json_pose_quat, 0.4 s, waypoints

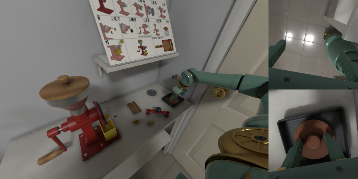R 431 -577 27, 25 -1 -97, 1 -100 1, 46. L 330 465 182, 0 0 -100, 0 -100 0, 110. Base. Head -34 34. Camera 171 -50 454, 68 -47 -56, -57 -83 0
{"right": {"position": [0.431, -0.577, 0.027], "rotation": [0.004, 0.992, 0.006, 0.128], "gripper": 0.046}, "left": {"position": [0.330, 0.465, 0.182], "rotation": [0.001, -1.000, -0.001, 0.002], "gripper": 0.110}, "base": [0.000, 0.000, 0.000], "head": [-0.601, 0.600]}

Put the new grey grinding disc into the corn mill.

{"right": {"position": [0.450, -0.567, 0.067], "rotation": [0.012, 0.987, -0.023, 0.157], "gripper": 0.050}, "left": {"rotation": [0.000, -1.000, 0.000, 0.000]}}
